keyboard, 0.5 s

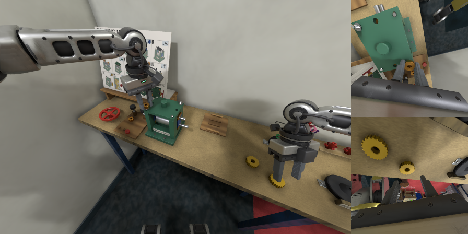R 354 394 138, 6 87 -50, 99 0 12, 55. L -115 282 360, 0 100 0, -79 0 -62, 24. Base. Camera 1291, 0 70 72, 100 0 0

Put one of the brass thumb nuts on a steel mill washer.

L> e57 z10
